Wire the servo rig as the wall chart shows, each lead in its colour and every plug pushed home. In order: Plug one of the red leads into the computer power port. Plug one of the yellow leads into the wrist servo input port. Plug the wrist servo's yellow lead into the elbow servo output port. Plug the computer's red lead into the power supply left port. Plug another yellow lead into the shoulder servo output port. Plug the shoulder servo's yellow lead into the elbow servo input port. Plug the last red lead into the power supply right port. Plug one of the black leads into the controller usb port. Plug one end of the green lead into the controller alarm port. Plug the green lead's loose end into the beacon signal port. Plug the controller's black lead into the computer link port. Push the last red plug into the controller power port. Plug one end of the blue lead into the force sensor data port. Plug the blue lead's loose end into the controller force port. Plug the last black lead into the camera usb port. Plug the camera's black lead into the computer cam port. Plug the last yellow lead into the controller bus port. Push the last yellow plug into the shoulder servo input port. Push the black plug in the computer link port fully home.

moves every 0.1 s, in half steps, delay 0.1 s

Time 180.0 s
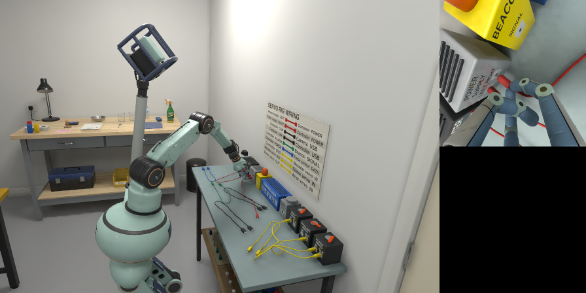C518 R549688658548587512416549478013t500528600i508499642m493500642e478583593

R505500502
hold
R509498500
R513496500
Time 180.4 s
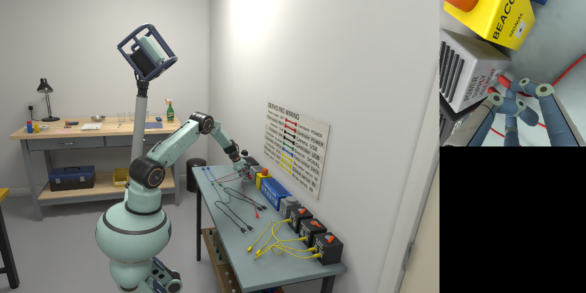C518 R549689658548587512416549478013t500528601i508500642m493500642e478583593

R514494502
R512494505
R511498508
R513502507
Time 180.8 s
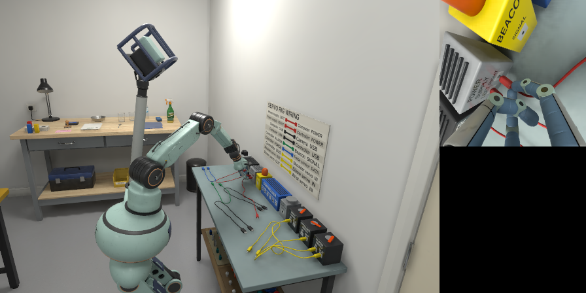C518 R550688658548587512416549478014t500528600i508502643m493503643e479584593

R513504502t500500501
R513504500t500500502
R512502498i484491489
R512498498
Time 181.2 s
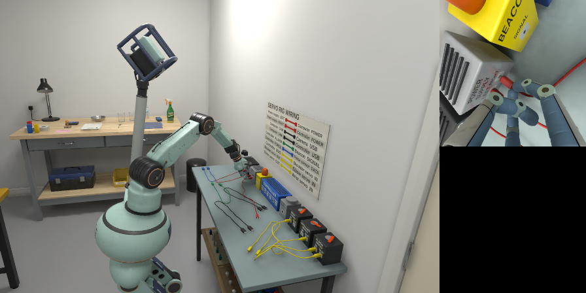C518 R551688658548587511416549478015t500528601i508504643m493504643e479585593

R514496502m515492490
R511496503t500500498i485493490
R509498504
R510502506
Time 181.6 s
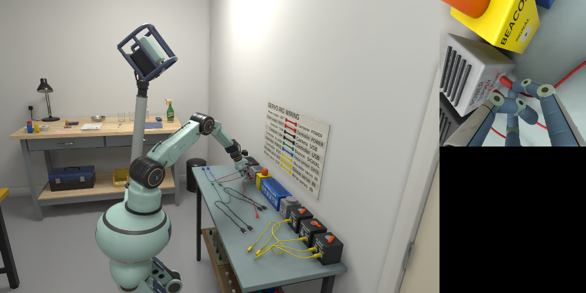C518 R551688658548587512416549478014t500528602i508503643m493504643e479584593

R512504505
R512504501
R513504500t500500501
R515502499t500500502
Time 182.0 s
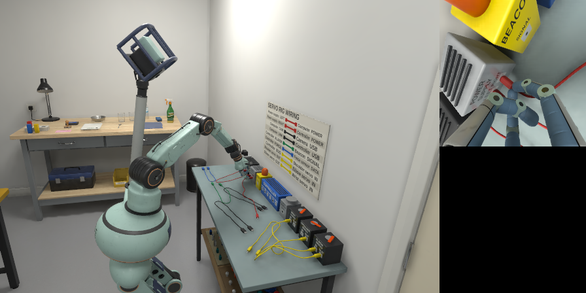C518 R551688659548587511416549478014t500528600i508503643m493504643e479585593

R514498502
hold
R513500504
R513504507t500500499
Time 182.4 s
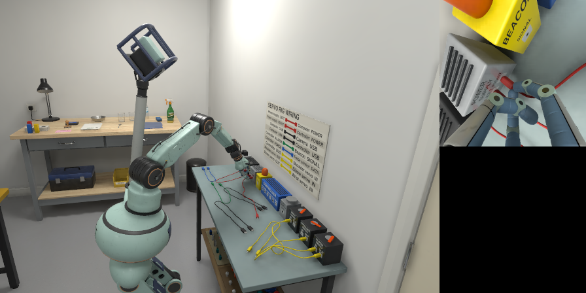C518 R552687659548587511416549478015t500528602i508505643m493505644e479585593

R513504504
R514504502
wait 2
R512504501
R506504499
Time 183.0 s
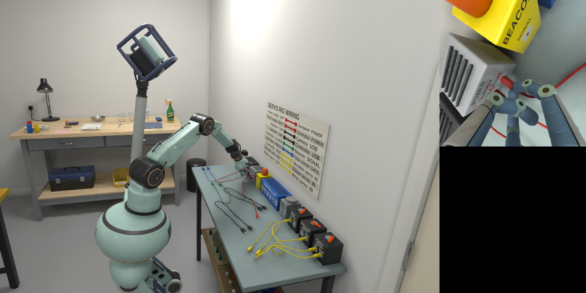C518 R552687659548587511416549478015t500528601i508505643m493505644e479585593

R502504499
R499502498
R496502497
R496502497
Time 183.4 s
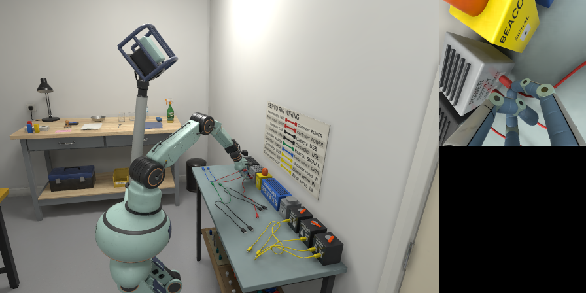C518 R551688658548587512416549478013t500528602i508501642m493502643e479584593

R496500497t500500499
R496500497i486497491m515497491
Ri486498492
R497500499
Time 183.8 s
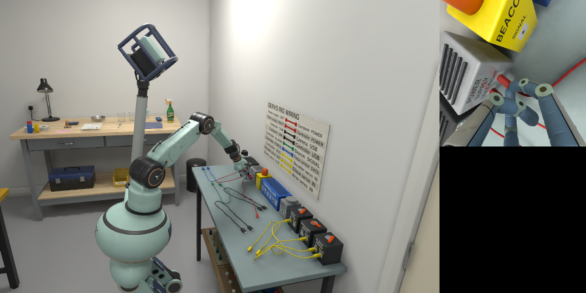C518 R550688658548587512416550479013t500528600i507498641m493499642e479584593

Rt500500501i487499493
Rt500500502
hold
Ri509505500m491505500
Ri508505499m492505499
Rt500500498i508505499m492505499
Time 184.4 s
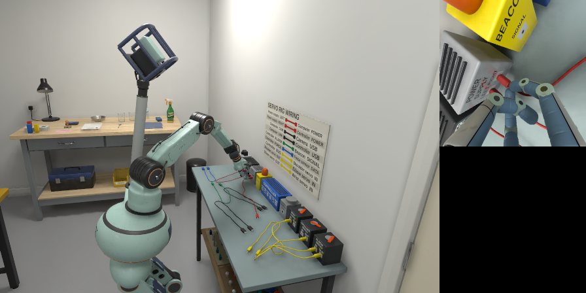C518 R550688658548587512416550478015t500528603i509500640m491500641e479584593

Ri512508503m488508503
Ri507507505m493507505
Ri502505505m497506505
Rt500500501i499503504m501503503
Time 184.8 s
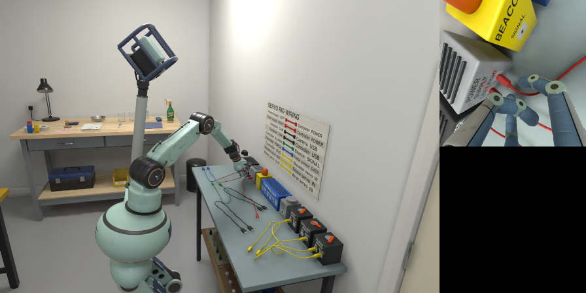C518 R550688658548587512416550478032t500528600i521508644m480508645e478583593

hold
Rt500500502i499501501
Rm501501500
Ri499500500
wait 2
R486474491500502500500
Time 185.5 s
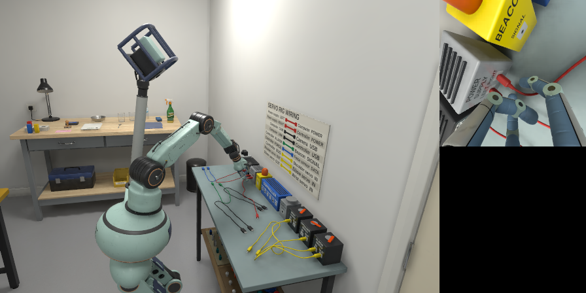C518 R550688658548587512416550478031t500528603i519510647m481510646e478583593

R475452479498508501500
R478452457499518503500
R486464439498530505500
R497474429497536504500
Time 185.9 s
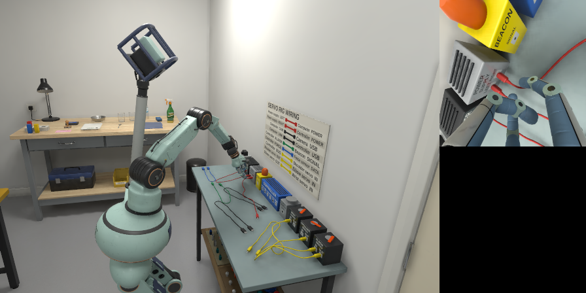C518 R546681653548587508414549484031t500528603i518510647m482511646e475575589

R506486429496536502500
R511492426496536502500
R516494426496536502500
R517496425496536500500
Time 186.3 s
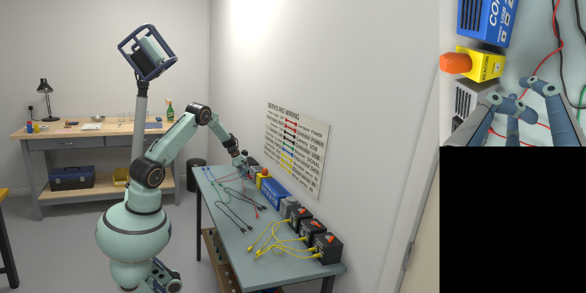C518 R547676637547588494412548507031t500528603i518510647m482511646e475569584

R520498426496536497500
R519500429496536497500
R520502431496536497500
R521506433496536497500
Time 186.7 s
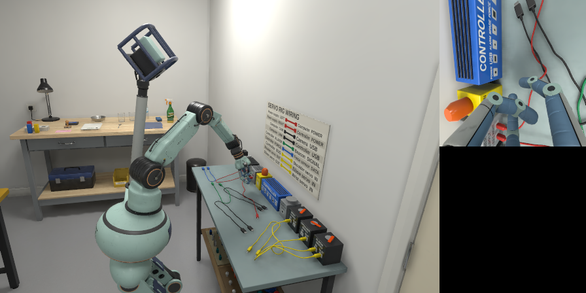C518 R550676620545587480418549530031t500528603i518510647m482511646e478568580

R522512434495536496500
R523516441495534494500
R525520444496534493500
R525526449496534493500
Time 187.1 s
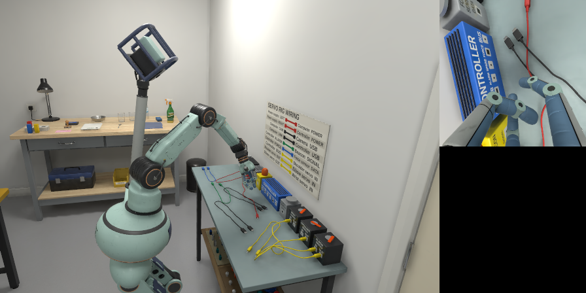C518 R555678605540585466430552549031t500528603i518510647m482511646e482571578

R526528455496532493500
R524530460496530493500
R522530468496526493500
R517526477496520493500
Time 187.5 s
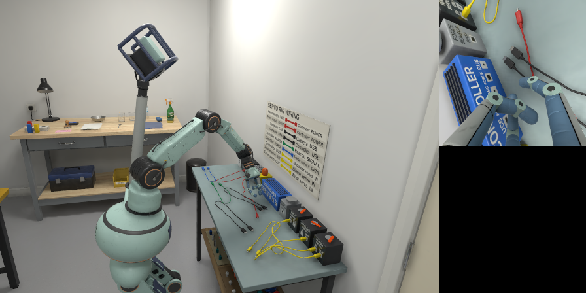C518 R560684594534582455447557563031t500528603i518510647m482511646e488578578

R512520485497514495500
R505510493
hold
R500500500
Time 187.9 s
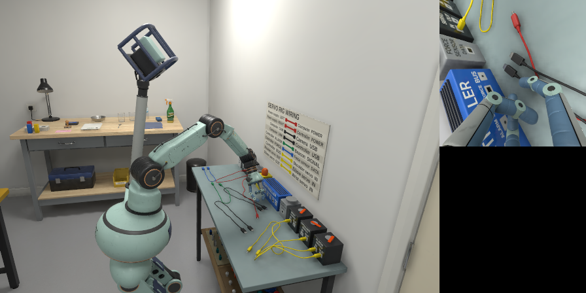C518 R563688590532580449457560567031t500528603i518510647m482511646e491583579

hold
R501502497
R502506478500498500500
R503510462500494500500
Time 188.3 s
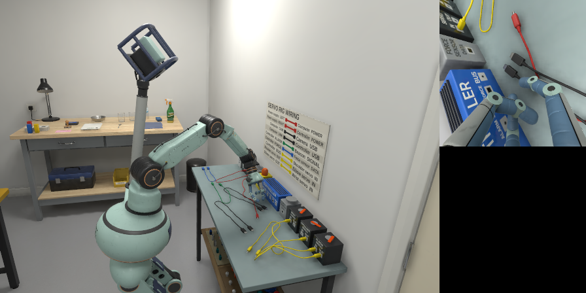C518 R563688590532580450456560567031t500528603i518510647m482511646e491583579

R503516471
R502522490
R504522495
R509514491
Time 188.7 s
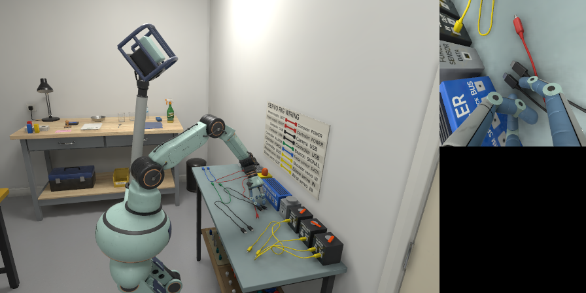C518 R564692585533580450455560566031t500528603i518510647m482511646e492583576

R510504485
R510500484
R507498487i500501500
R503498496
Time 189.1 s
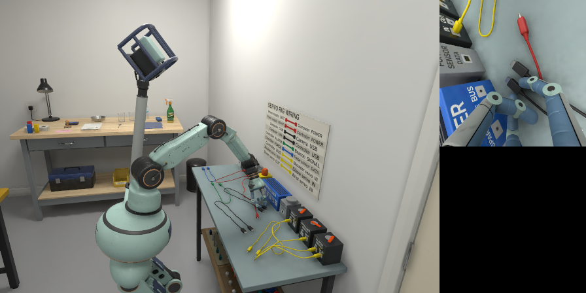C518 R566693582533580450455560566031t500528603i518510647m482511646e494584575

hold
hold
hold
hold
R500502500
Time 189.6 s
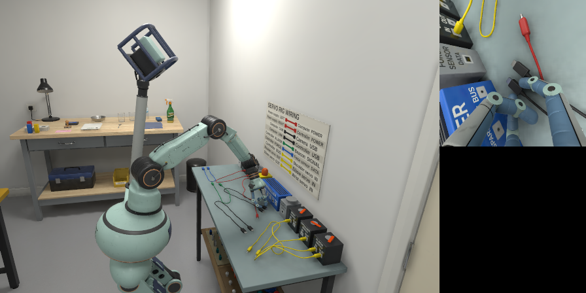C518 R566693581533580450455560566031t500528603i518511647m482511646e494583575

R500504500
R500504500
R500504500
R500504500i501501501
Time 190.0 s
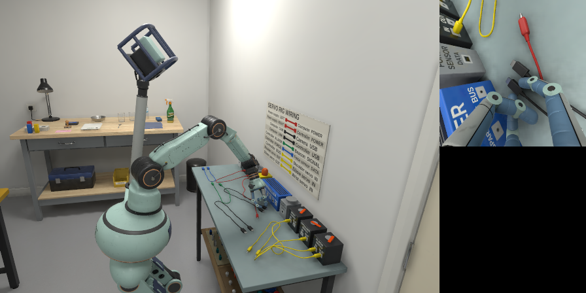C518 R566694582533580450455560566030t500528603i518510646m482510646e494584575

Rm500501502
Ri502503501m500502502
Ri502504501m500503502
Ri502505501m499504501
hold
R499506498i495498500m505497500
Ri486492495m515492494
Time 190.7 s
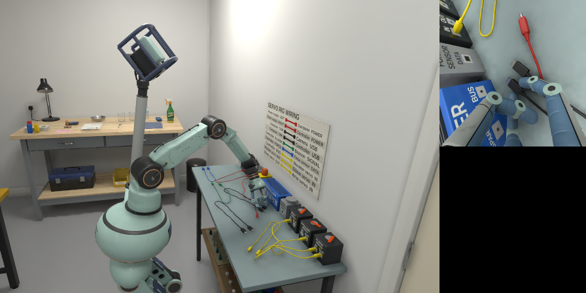C518 R566693582534580451455560566030t500528603i518510647m483510647e494584575

hold
Ri490497496m511496495
Ri490500497m511500496
Ri490501497
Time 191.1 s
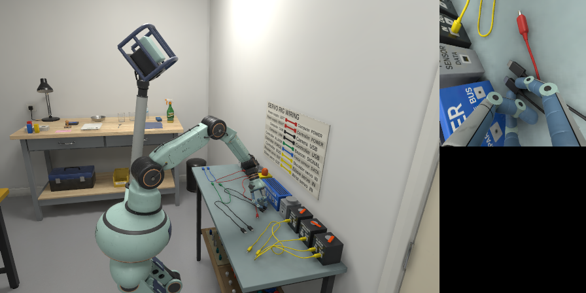C518 R566694582533580450455560566023t500528603i515505646m487504646e494584575

hold
hold
hold
hold
Ri485494494m515494492
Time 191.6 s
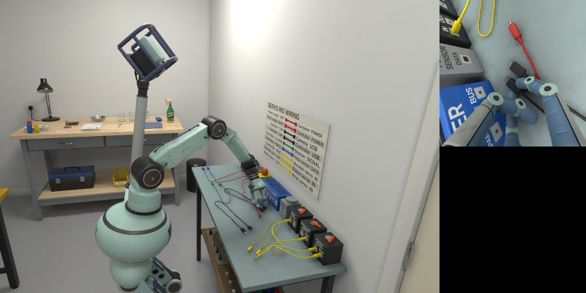C518 R566694581533580450455560566023t500528603i515506646m487505646e494584575

Ri482492490m518492489
hold
Ri482496491m518497491
Ri483499492m517500492
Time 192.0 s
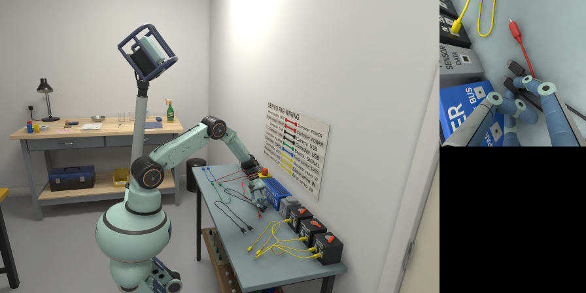C518 R566694582533580450455560566021t500528603i514501645m487500645e494584575

hold
Rt500500498
hold
hold
R495478498502492504500
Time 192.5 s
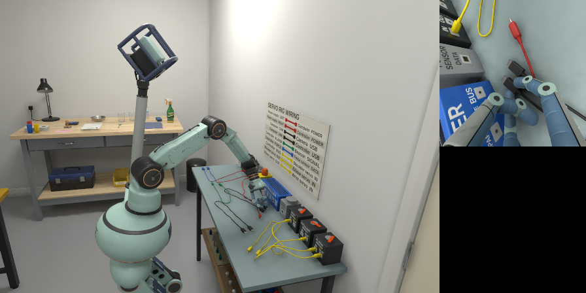C518 R566694581533580450455560566021t500528601i514502645m487501645e494584575

R489456497501484506500
R484454495503478510500
R479460495504472512500
R480468501506470511500
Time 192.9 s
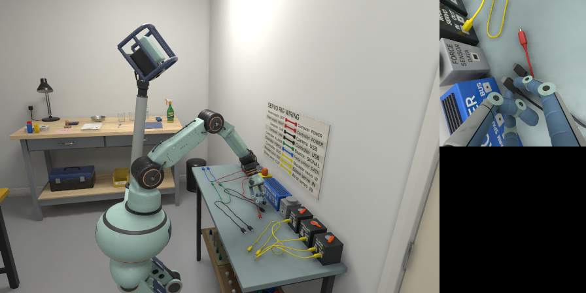C518 R563686581535583457443556560021t500528601i514502645m487501645e491576572

R482474509506468511500
R482482518505468509500
R484486526505468509500
R486490534504468507500
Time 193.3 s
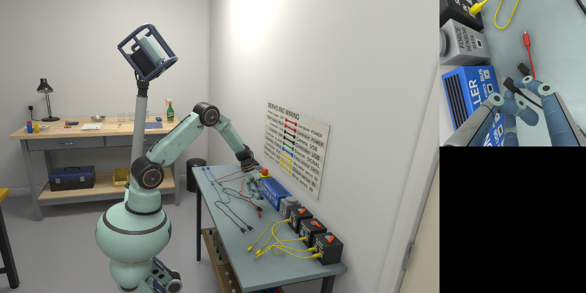C518 R559681584538587469426549546021t500528601i514502645m487501645e485566568

R486494539505466504500
R487498540505466504500
R488498542505466504500
R488498542505466504500
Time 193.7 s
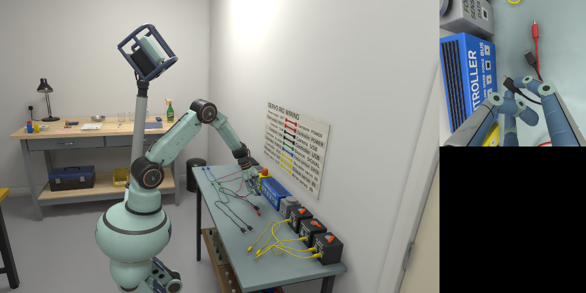C518 R556680593541589482415545526021t500528601i514502645m487501645e482563567

R489500540504466503500
R494502539504466500500
R497502538504466500500
R503506532504468500500
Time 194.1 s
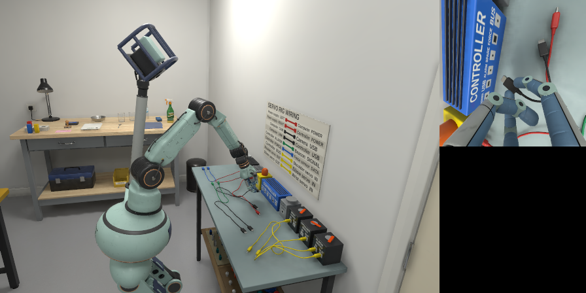C518 R555680603543590496410543504021t500528601i514502645m487501645e481562567

R509508527504470498500
R513510520504472498500
R515510515503476496500
R515508508503482496500
